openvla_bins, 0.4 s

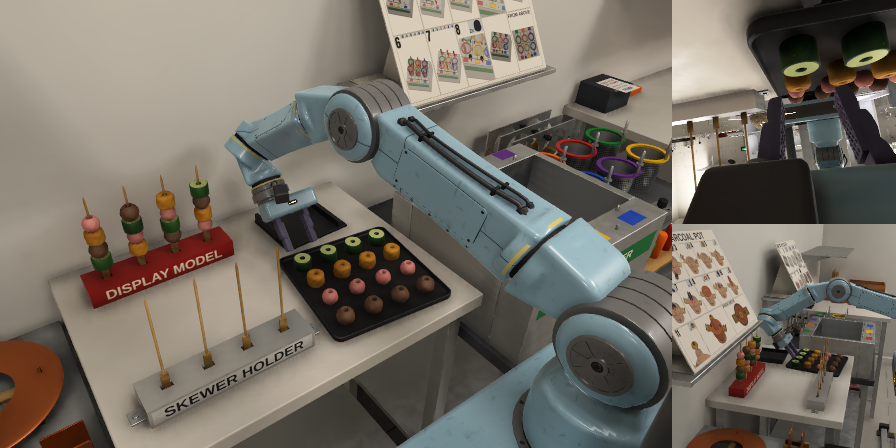R -84 37 1010, 37 93 0, 82 -32 47, 41. Base. Camera 669, 0 -82 -57

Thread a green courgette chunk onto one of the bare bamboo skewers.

131 152 140 128 128 128 145 128 128 128
